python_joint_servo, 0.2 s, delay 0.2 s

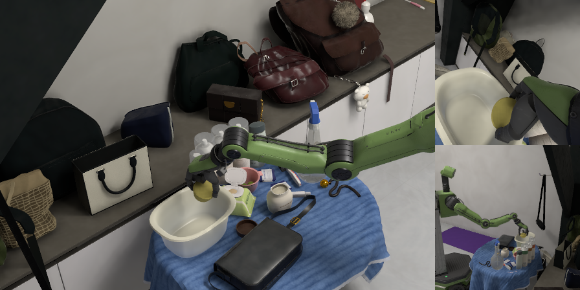R joints 46 23 58 -73 23, 677 -429 163, -2 -3 -100, 81 -59 0, 37, tips 15 10 125, 15 82 125, 6 43 73, -10 40 65. Torso joints 456. Camera 804 958 1363, -10 -79 -60, -99 16 -5
arm.servo_j([0.811, 0.406, 1.017, -1.273, 0.403])
arm.gripper.move(0.037)
arm.move_thumb(0.015, 0.010, 0.125)
arm.move_index(0.015, 0.082, 0.125)
arm.move_middle(0.006, 0.043, 0.073)
arm.move_ring(-0.010, 0.040, 0.065)
torso.move(0.456)

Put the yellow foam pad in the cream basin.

arm.servo_j([0.794, 0.403, 0.985, -1.220, 0.414])
arm.gripper.move(0.035)
arm.move_thumb(0.015, 0.012, 0.125)
arm.move_index(0.015, 0.079, 0.125)
arm.move_middle(0.006, 0.043, 0.072)
